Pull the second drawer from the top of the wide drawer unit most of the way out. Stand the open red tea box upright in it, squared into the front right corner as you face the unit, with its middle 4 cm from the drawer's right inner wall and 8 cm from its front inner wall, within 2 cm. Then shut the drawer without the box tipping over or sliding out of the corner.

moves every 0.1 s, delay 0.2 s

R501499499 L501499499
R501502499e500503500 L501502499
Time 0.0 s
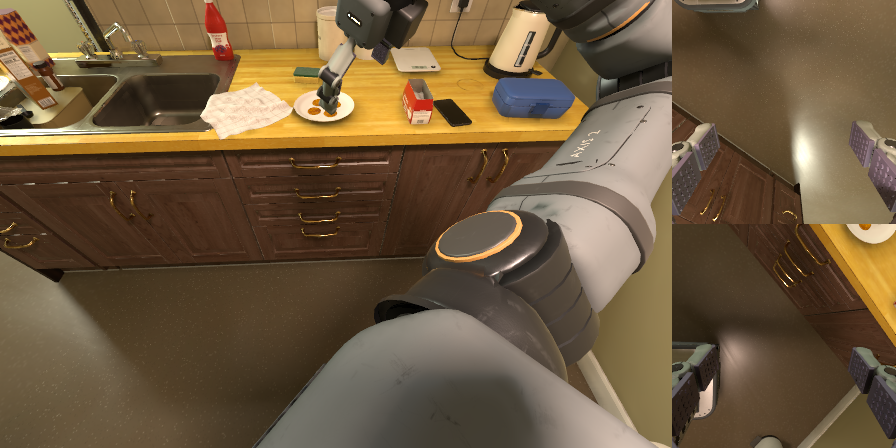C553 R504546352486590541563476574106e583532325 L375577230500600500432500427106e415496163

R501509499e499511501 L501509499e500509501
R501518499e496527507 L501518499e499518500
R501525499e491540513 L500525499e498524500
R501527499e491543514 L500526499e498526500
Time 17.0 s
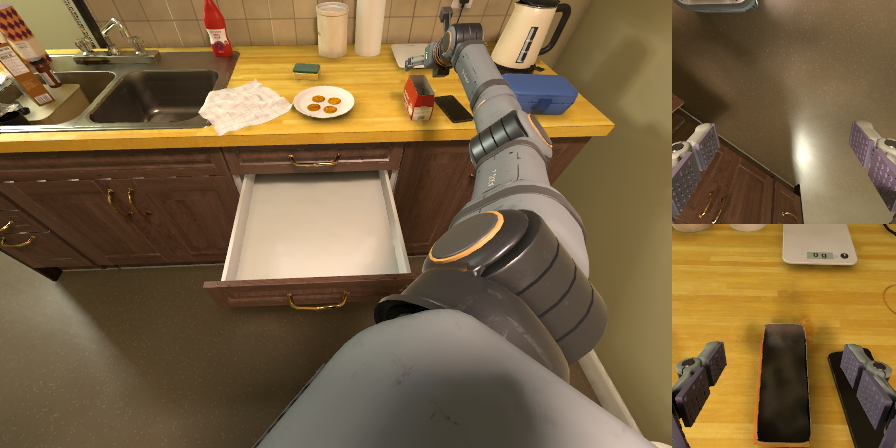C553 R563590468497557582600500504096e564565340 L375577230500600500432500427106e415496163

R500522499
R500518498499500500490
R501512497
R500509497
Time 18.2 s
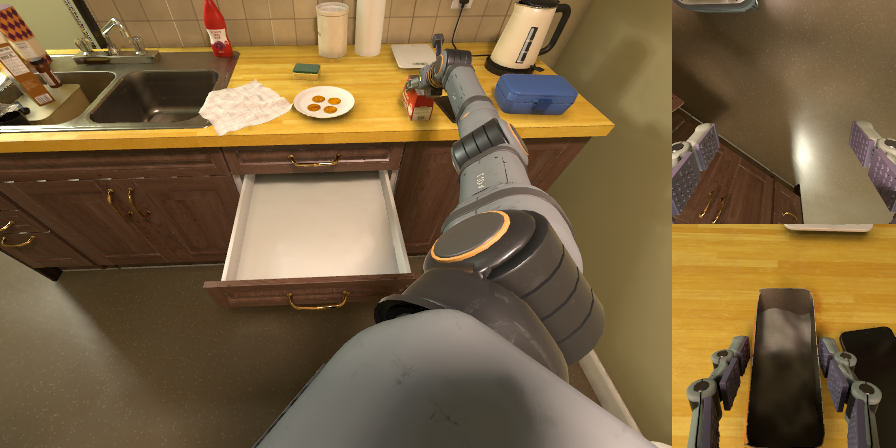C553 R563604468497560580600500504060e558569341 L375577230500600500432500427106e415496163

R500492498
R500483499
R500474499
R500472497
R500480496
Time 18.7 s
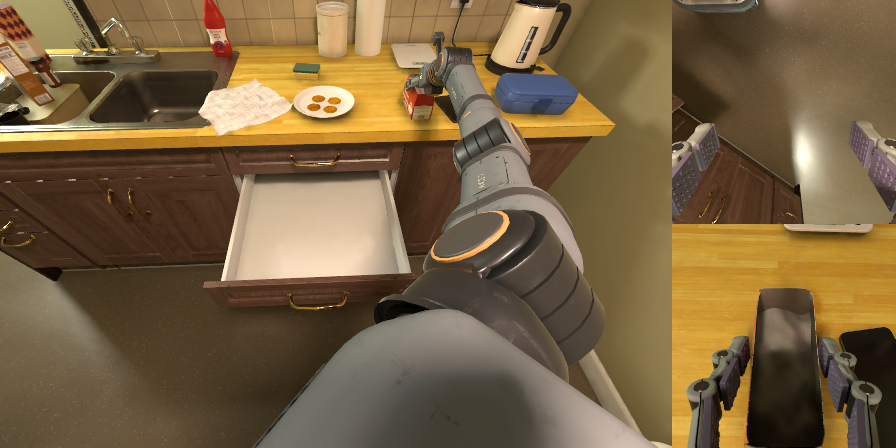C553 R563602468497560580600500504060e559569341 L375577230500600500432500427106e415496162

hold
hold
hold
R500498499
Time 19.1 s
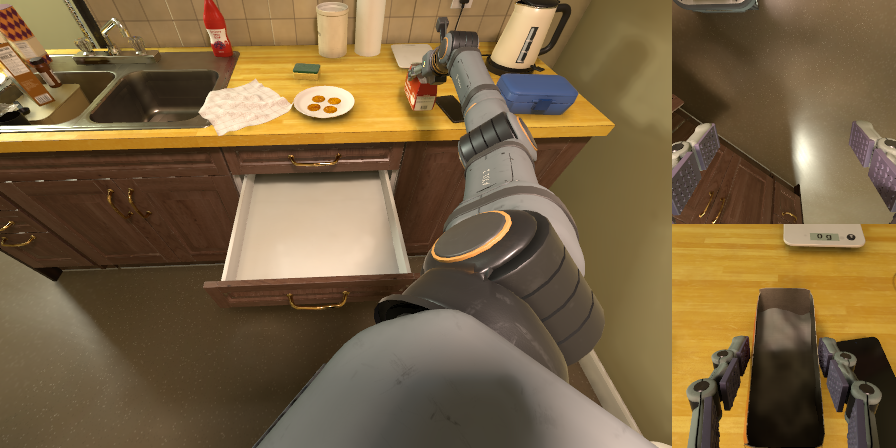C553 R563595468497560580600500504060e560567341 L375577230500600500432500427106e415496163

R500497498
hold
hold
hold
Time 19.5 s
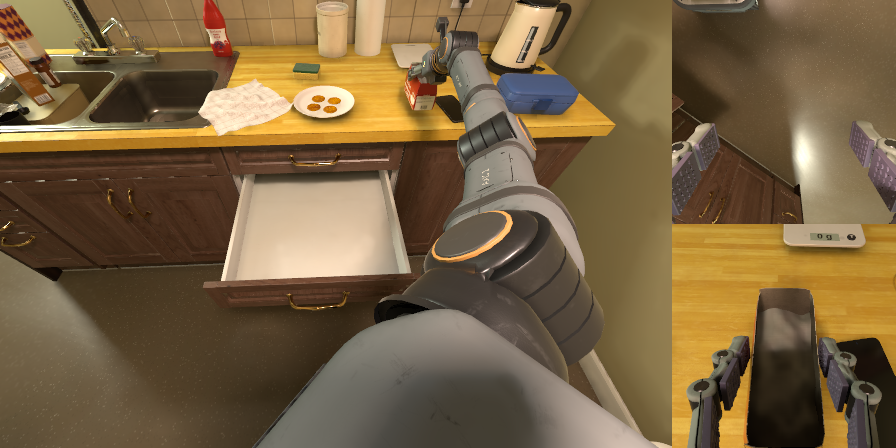C553 R563595468496560580600500504060e560567341 L375577230500600500432500427106e415496162

R486495495500496500500
R471491492500492500500
R455487487501488500500
R446485483501486500500
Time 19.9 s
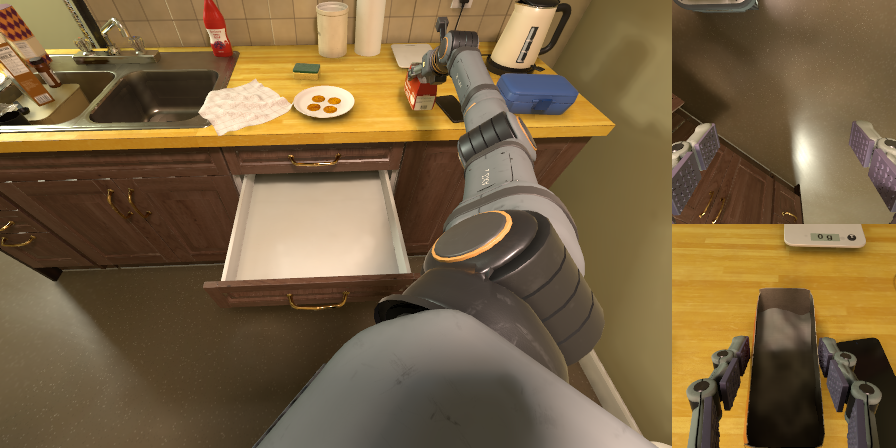C553 R562595467496560580600500505060e560567341 L375576230500600500432500427106e415496162

R440485478500485500500
R438486474500484500500
R439488471500484500500
R440490469500483501500
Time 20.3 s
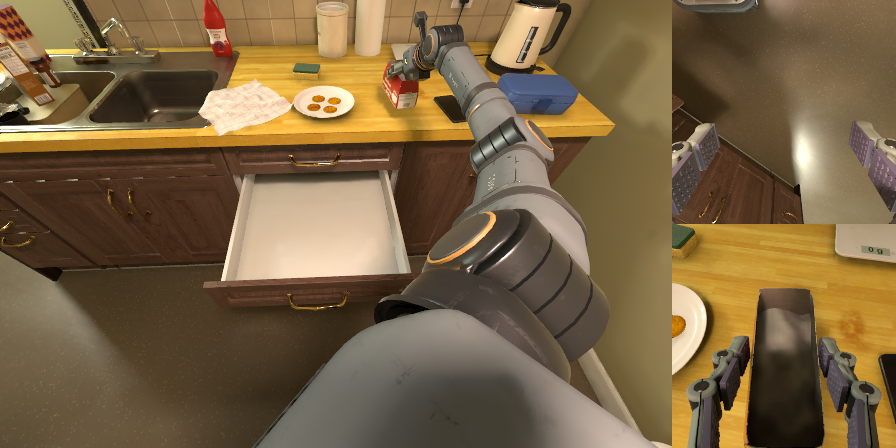C553 R543591463483560578598500521060e565567338 L375577230500600500432500427106e415496163

R441491467499483501500
R442493464500484501500
R443495462500484500500
R444498459500484500500
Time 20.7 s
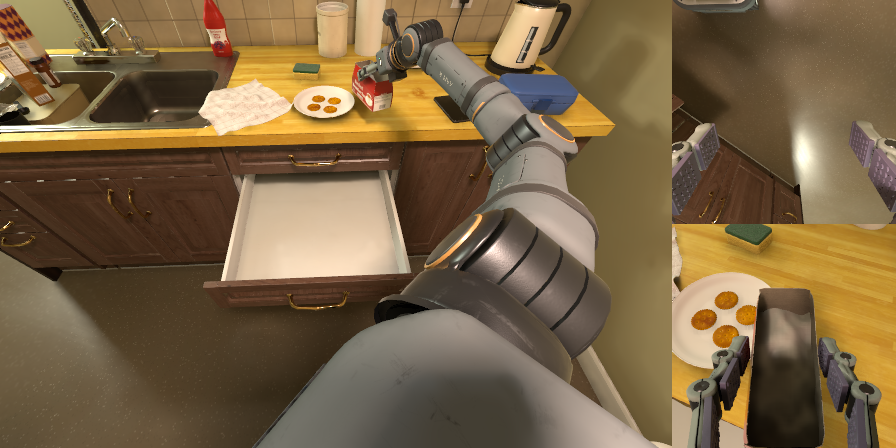C553 R521587453468560573591500541060e570564336 L375577230500600500432500427106e415496163

R446500457500484500500
R449504455500484501500
R452509454499483501500
R455514453499483500500
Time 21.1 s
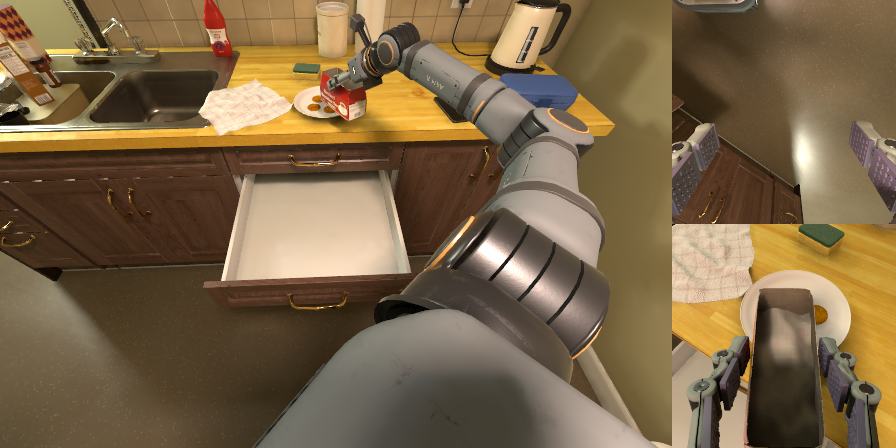C553 R500587439455560566582499557060e573561335 L375577230500600500432500427106e415496163

R459521452500484500500
R465529452500484500500
R477540458499486501500
R489549466499488501500
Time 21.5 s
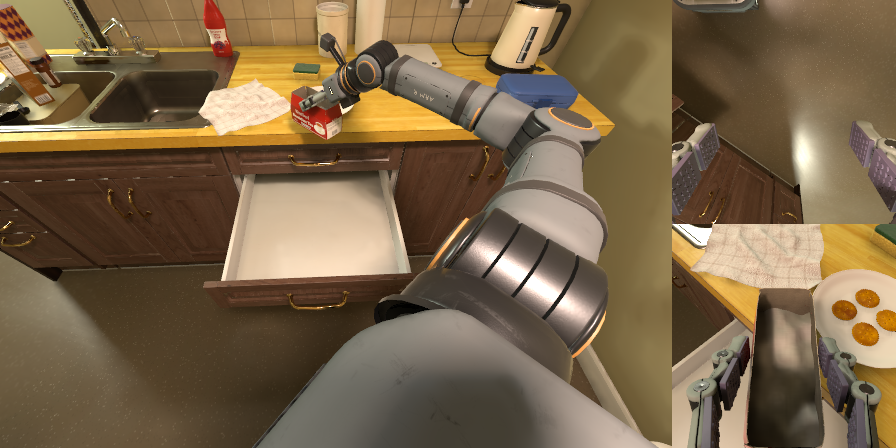C553 R483593423442560555569499573060e574561334 L375577230500600500432500427106e415496163

R504557477500492500500
R514560485500495500500
R523560491
R527558492
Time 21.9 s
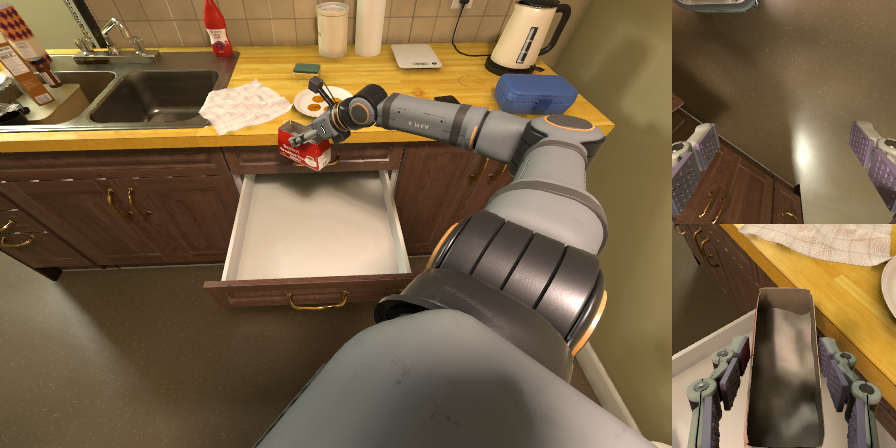C553 R477610411434560545557500582060e576563333 L375577230500600500432500427106e415496163

R531556493500501500500
R533555492500502500500
R536553492500504499500
R538552490500505499500
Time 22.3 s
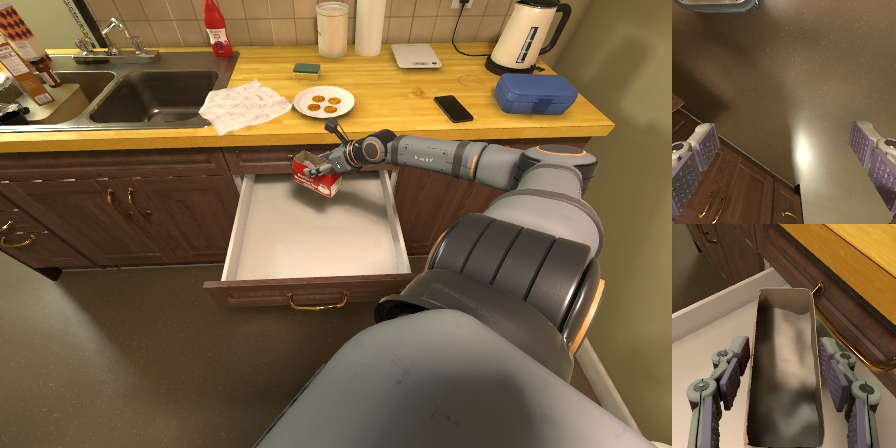C553 R486633408433560544555500583060e578572328 L375577230500600500432500427106e415496163

R540549488500507499500
R541547485500509500500
R543542482500511500500
R544536479500513500500
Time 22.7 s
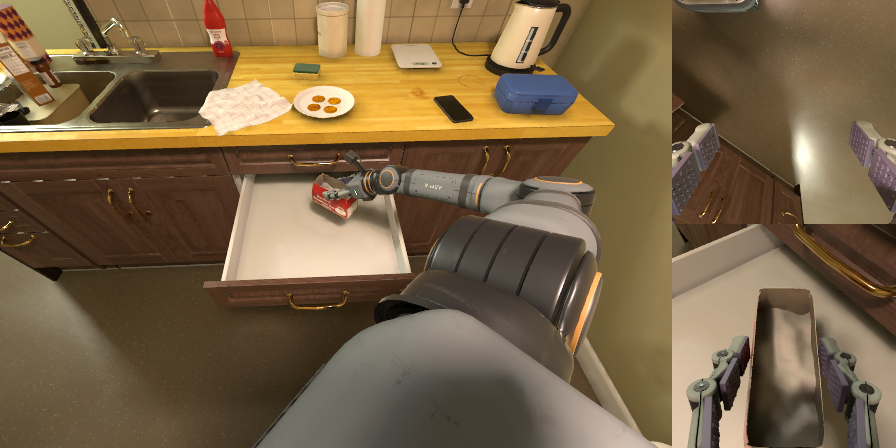C553 R499653404436560548560500580060e580580321 L375577230500600500432500427106e415496163

R539525478500515500500
R533515479500516500500
R525507482500517500500
R519502483499518499500
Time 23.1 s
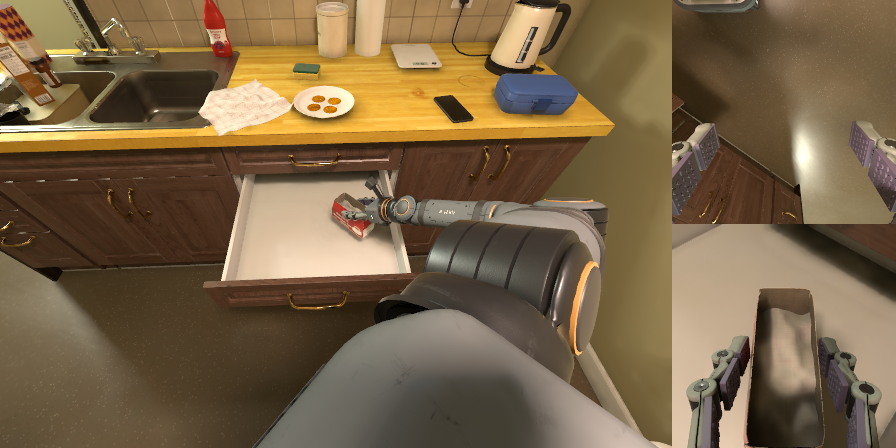C553 R514667397444559558572500569060e584583314 L375577230500600500432500427106e415496163

R513499484499518499500
R510497485499518499500
R508497485500517500500
R506496485500517500500
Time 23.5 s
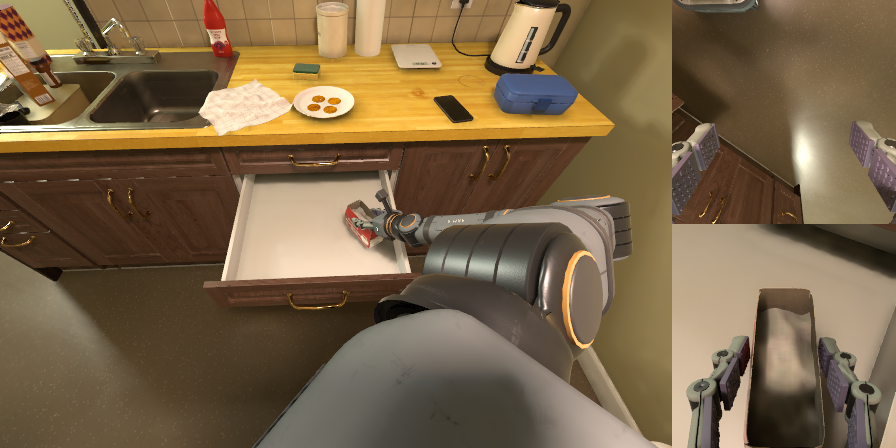C553 R521669391459560569586500551060e588579312 L375577230500600500432500427106e415496163

R506496485500518501500
R505496485500519501500
R506497483500519500500
R507500482500518500500
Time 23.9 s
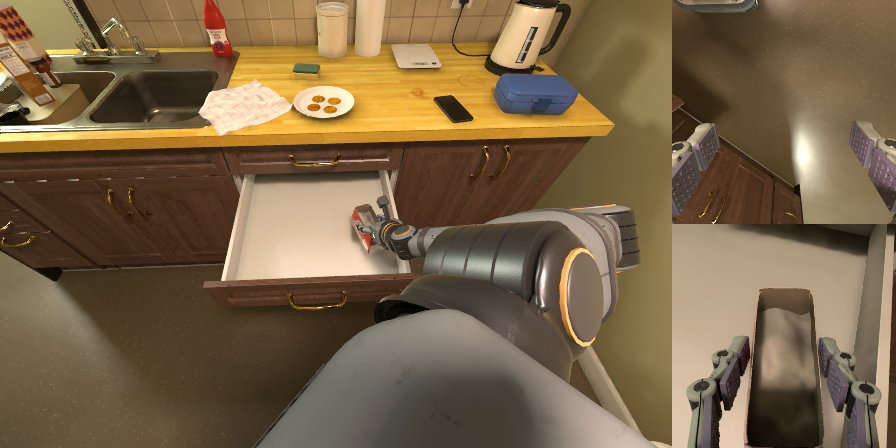C553 R524668386476560576595500530060e589581308 L375577230500600500432500427106e415496163

R510510480500513500500
R512520479499509500500
R513521480497504500500
R510516481494502500500
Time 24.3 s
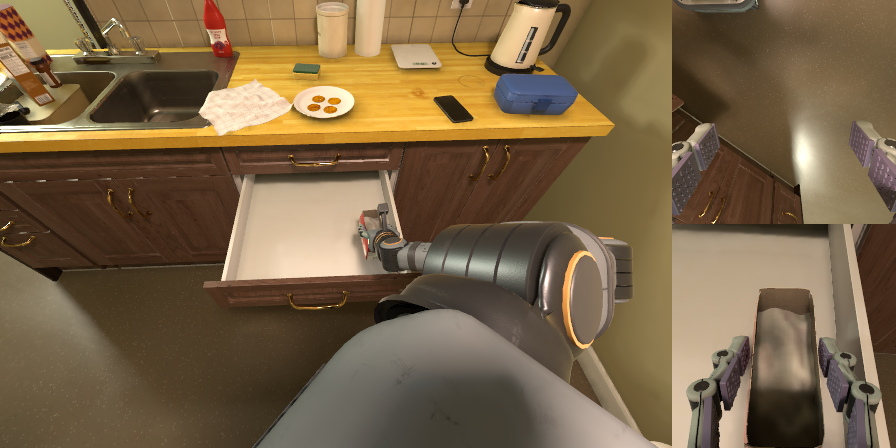C553 R527669380494561579600500508060e588590299 L375577230500600500432500427106e415496163

R509509481492500500500
R507503481491500500500
R506500480492500500500
R505499481493500500500
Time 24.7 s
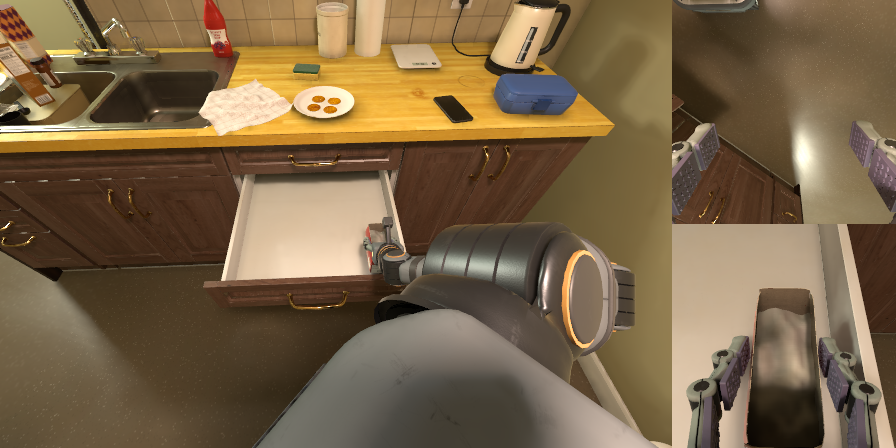C553 R531676373497565576600500504060e588592293 L375577230500600500432500427106e415496163

R504499487
R502499494
hold
R500499499
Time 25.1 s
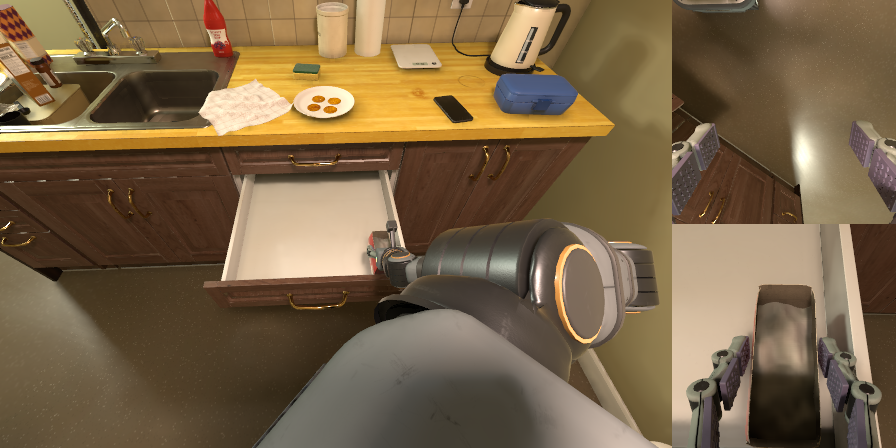C553 R532676366497572570600500504060e591586297 L375577230500600500432500427106e415496163

hold
hold
R502500499
R504501498
R506501497
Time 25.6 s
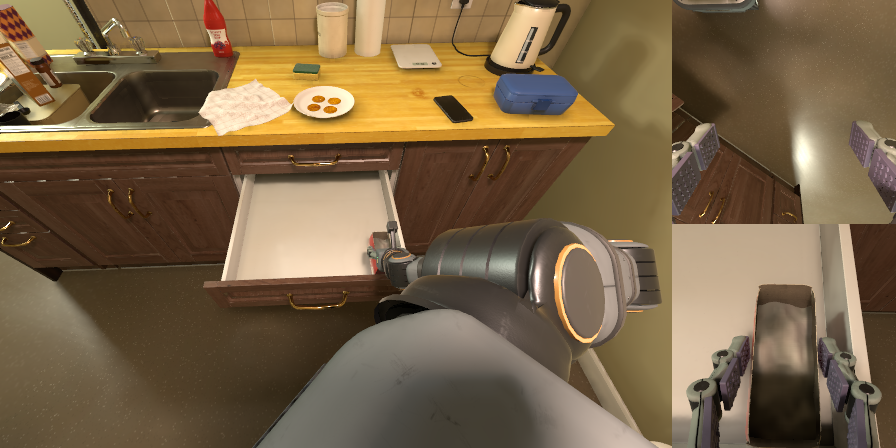C553 R533676366497572569600500504060e591585297 L375577230500600500432500427106e415496163

R506501497
hold
L501499499
hold
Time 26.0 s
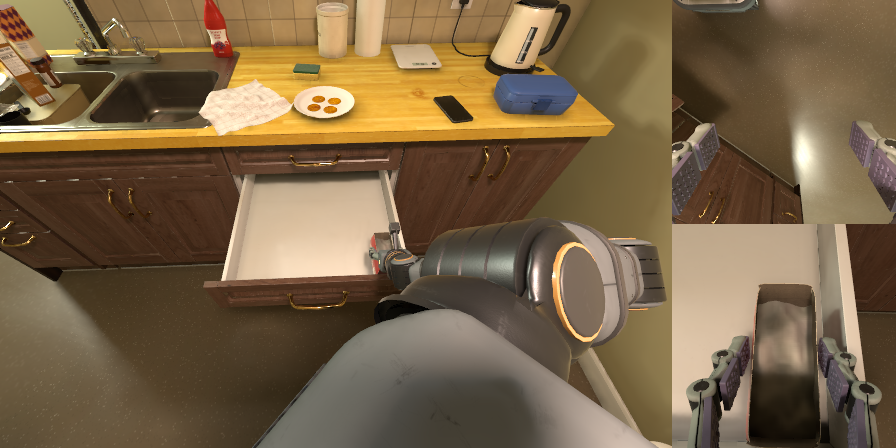C552 R534677365497572570600500504060e592584297 L375577230500600500432500427106e415496164

R502501500500500499505
hold
hold
hold
R500498499
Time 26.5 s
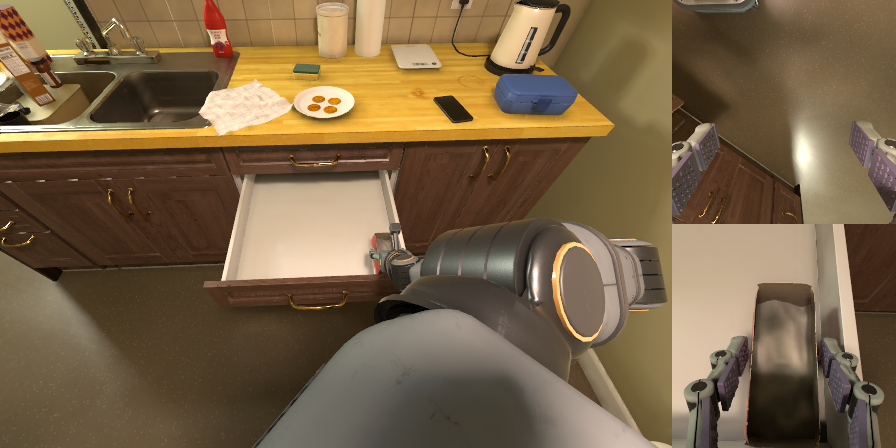C552 R535677365497572570600500504066e592585297 L375577230500600500432500427106e415496163

R500492499
R500486499
R501482500
R501483500
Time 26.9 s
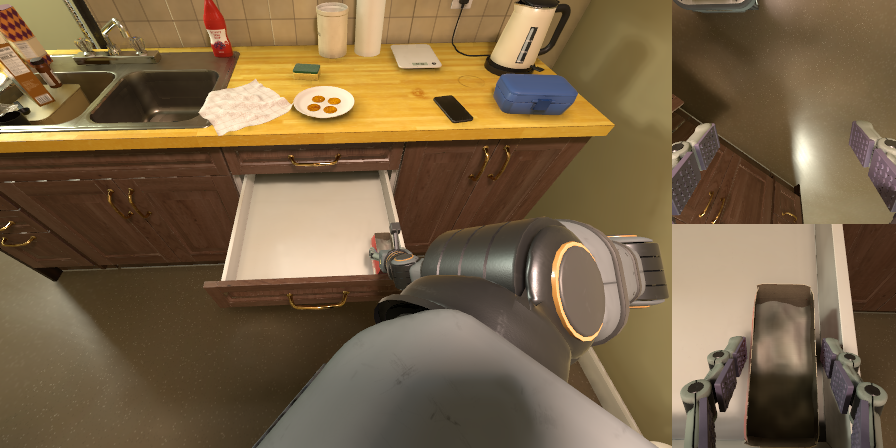C552 R535676365497572570600500504066e592584298 L375577230500600500432500427106e415496163

R500488500
hold
hold
hold
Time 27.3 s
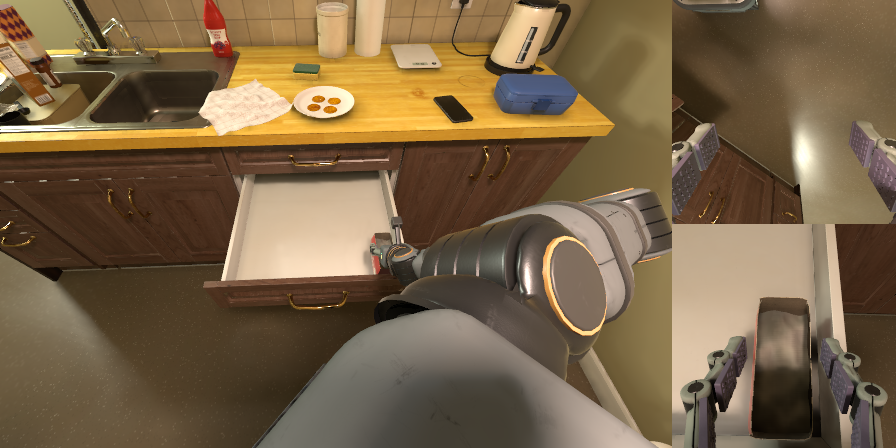C553 R535671365497572569600500504066e592573308 L375577230500600500432500427106e415496163

hold
hold
R501499500
R501499501
hold
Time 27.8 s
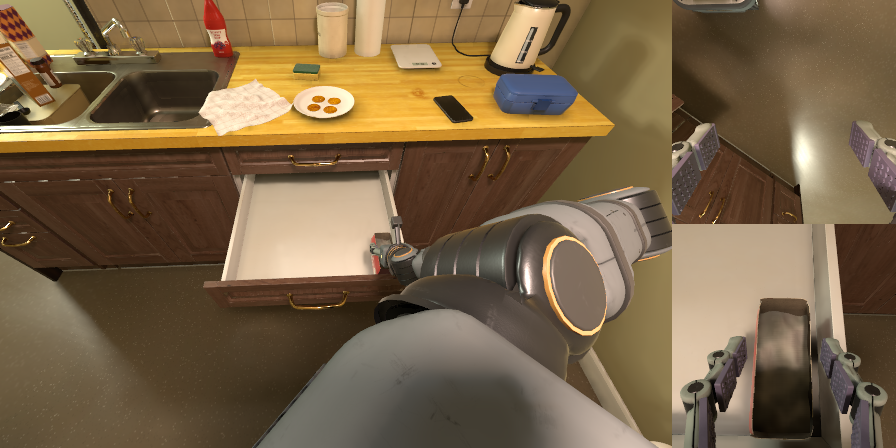C553 R535671365497572570600500504066e592573309 L375577230500600500432500427106e415496163

R501500500
hold
hold
hold
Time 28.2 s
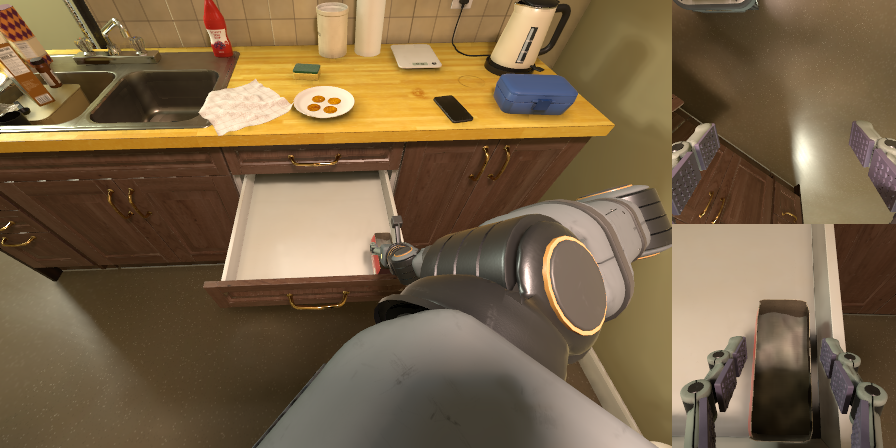C553 R535671365497572570600500504066e592573309 L375577230500600500432500427106e415496163

R494492490
R488486479500501499486
R482480467498501498500
R479479459497501498470
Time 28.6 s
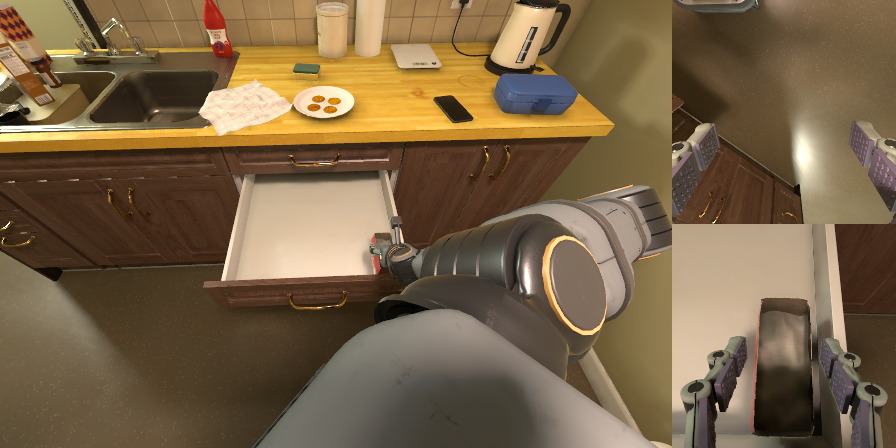C553 R533669364497572570600500504066e592573309 L375577230500600500432500427106e415496163

R478479454495500499500
R479481451494501500468
R482489448491500501500
R486499448489500501491
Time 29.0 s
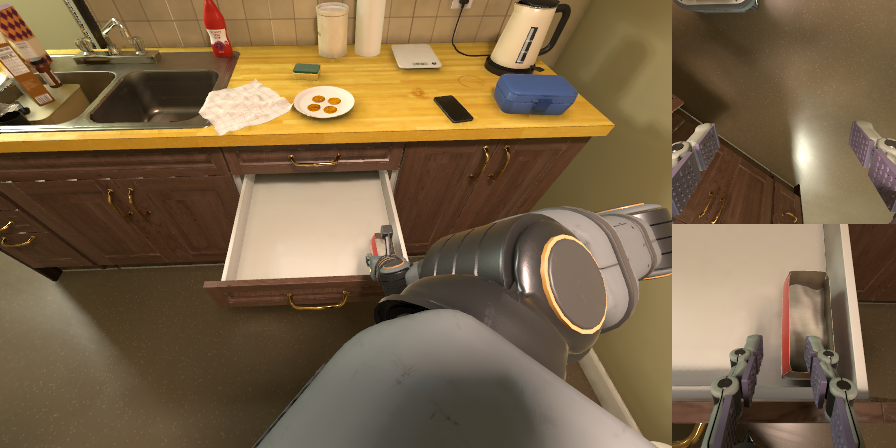C553 R526662349500575566600498503030e594575303 L375577230500600500432500427106e415496163

R489516456488499501500
R490529469488499501500
R490532488491499501500
R492525504
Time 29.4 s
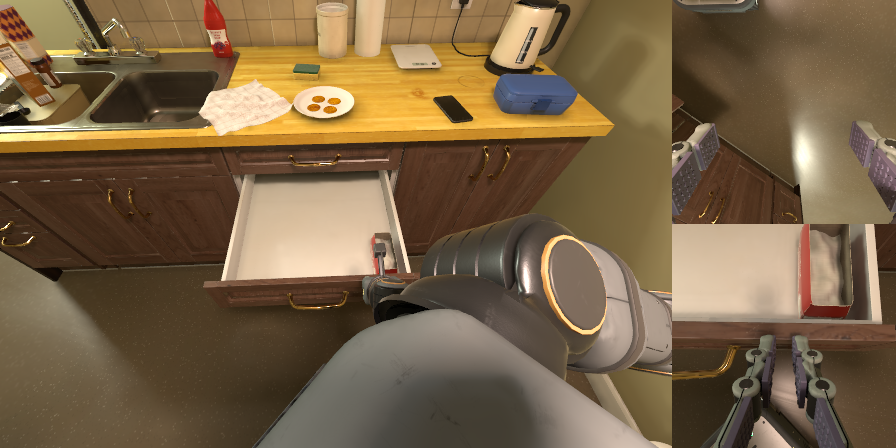C552 R521663332499583556600499503014e594587278 L375577230500600500432500427106e415496164

R495514515
R498506519501500501500
R500501522502500501500
R500500527503500501500
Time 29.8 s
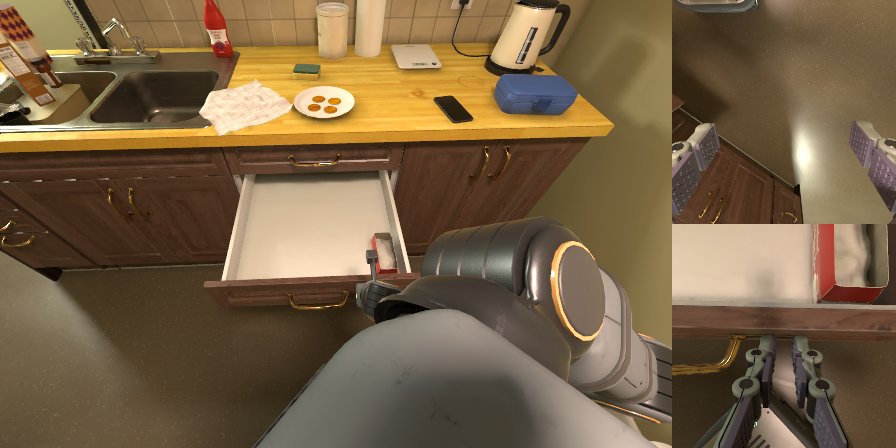C552 R518672333498586551600499504014e588596269 L375577230500600500432500427106e415496164

R499500536505500500500
R499500545507500500500
R498500554508500500500
R498500558509500501500
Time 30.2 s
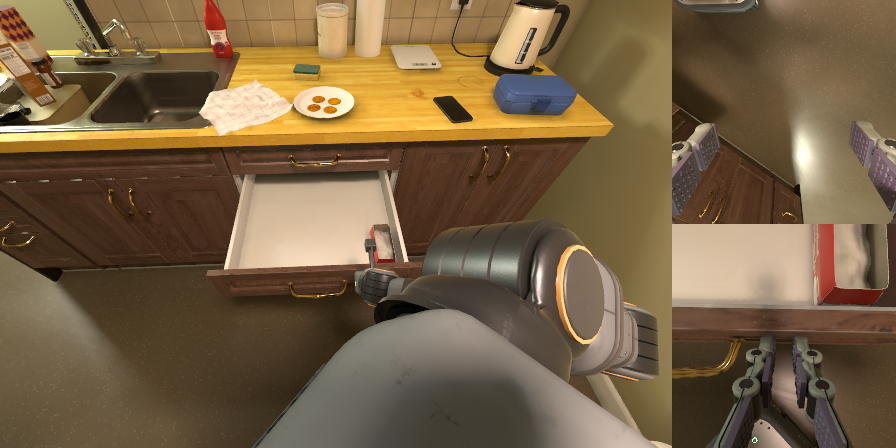C552 R517672343498584554600500504014e588596280 L375577230500600500432500427106e415496164

R498500559509500501500
R498499559510500501500
R498499558509500500500
R498499558510500500500
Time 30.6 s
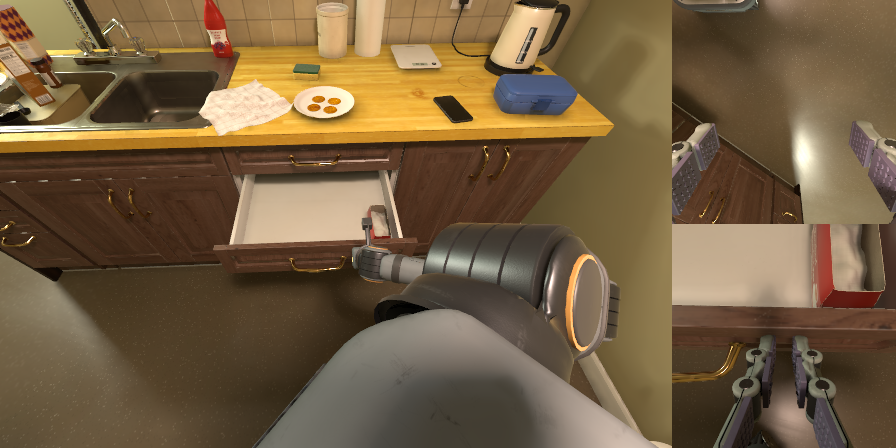C552 R517673364497578563600500504014e585597291 L375577230500600500432500427106e415496164

R498499557509500501500
R498499557509500501500
R498499557509500501500
R498499557510500500500
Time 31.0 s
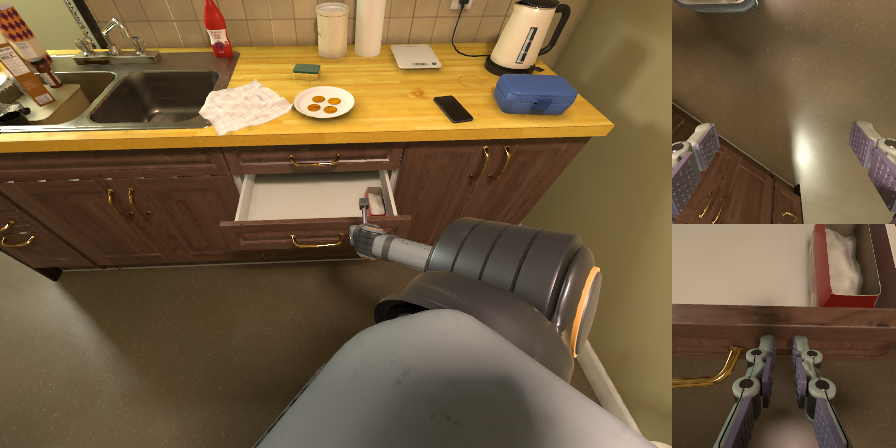C552 R516673386497570571600500504014e578602298 L375577230500600500432500427106e415496163

R498499557509500500500
R498499557509500500500
R498500556509500501500
R498500554508500501500
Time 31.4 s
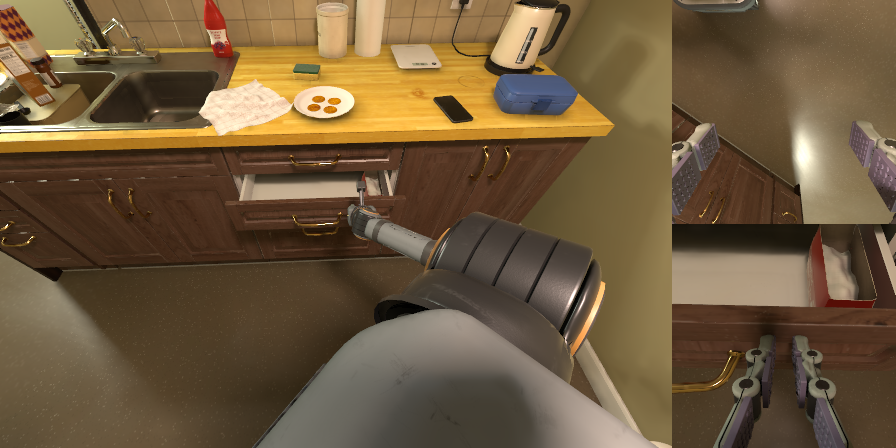C552 R515673407497562579600500504014e567607304 L375577230500600500432500427106e415496163

R498500546507500501500
R498500539506500500500
R499500529505500500500
R499499522504500500500
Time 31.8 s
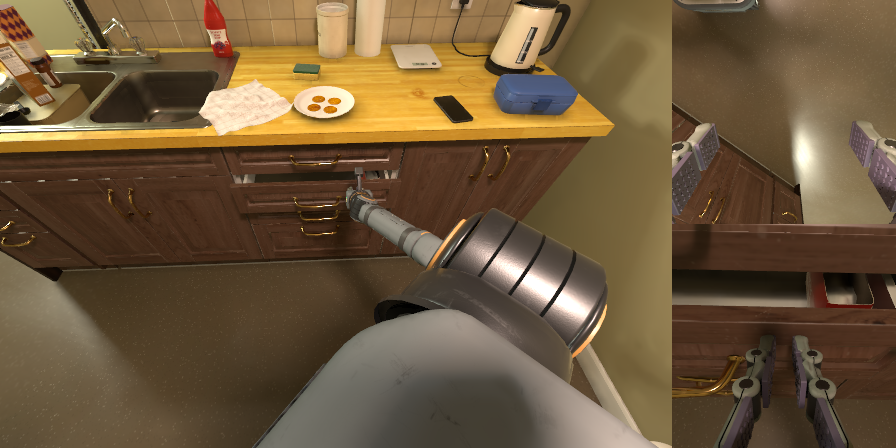C553 R514673427496553585600500504014e553610312 L375577230500600500432500427106e415496163

R500499515
R500499512502500500500
R500499511
R500499510502500500500
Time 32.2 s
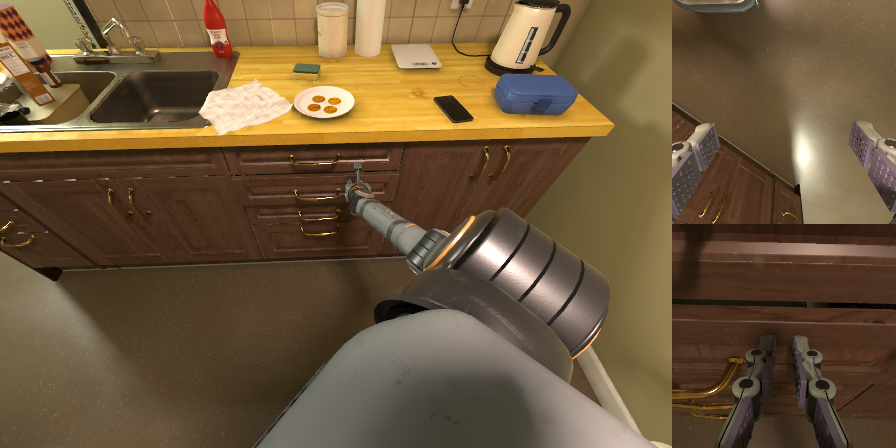C553 R514674435496549587600500504014e544609318 L375577230500600500432500427106e415496163

R500499509
R500499506
R500499504
hold
